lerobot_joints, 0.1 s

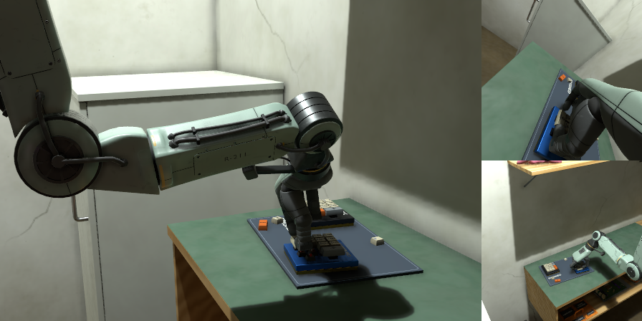R joints 10 4 95 35 -85 -81, 532 45 37, 11 -4 -99, 34 94 0, 22, tips 22 28 129, 22 84 131, 8 53 84, -14 49 75. Torso joints 761. Camera 62 -713 394, 42 88 -23, 90 -44 -2
{"j1.pos": 9.6, "j2.pos": 3.9, "j3.pos": 94.8, "j4.pos": 35.2, "j5.pos": -85.5, "j6.pos": -80.6, "grip.pos": 19, "thumb_x.pos": 22.2, "thumb_y.pos": 27.8, "thumb_z.pos": 129.0, "index_x.pos": 22.4, "index_y.pos": 84.3, "index_z.pos": 130.9, "middle_x.pos": 8.3, "middle_y.pos": 52.6, "middle_z.pos": 83.7, "ring_x.pos": -13.8, "ring_y.pos": 49.3, "ring_z.pos": 74.6, "t1.pos": 760.7}

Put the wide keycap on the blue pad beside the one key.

{"j1.pos": 9.6, "j2.pos": 4.0, "j3.pos": 94.8, "j4.pos": 35.3, "j5.pos": -85.5, "j6.pos": -80.6, "grip.pos": 19, "thumb_x.pos": 22.3, "thumb_y.pos": 28.0, "thumb_z.pos": 129.0, "index_x.pos": 22.3, "index_y.pos": 84.4, "index_z.pos": 130.8, "middle_x.pos": 8.3, "middle_y.pos": 52.6, "middle_z.pos": 87.9, "ring_x.pos": -13.8, "ring_y.pos": 48.3, "ring_z.pos": 79.6, "t1.pos": 760.7}
